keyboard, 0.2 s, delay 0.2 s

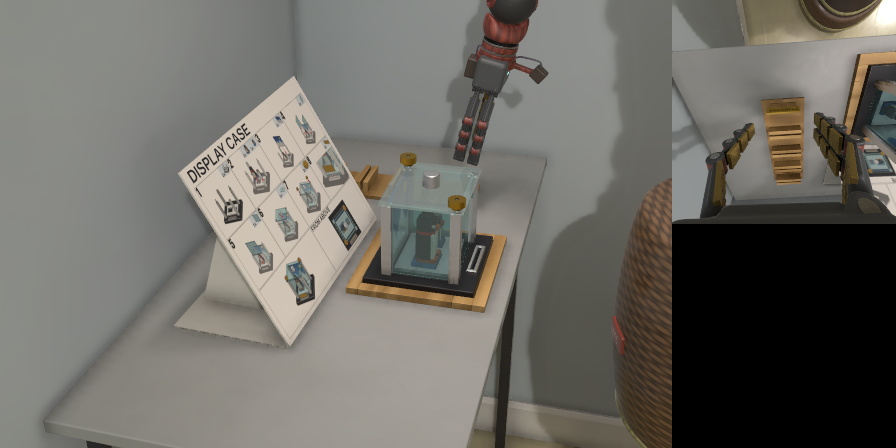R 233 681 1587, -20 98 6, -32 -1 -95, 94. Base. Camera 794, -1 47 88, 100 3 0

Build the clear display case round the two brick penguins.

> f4 s1
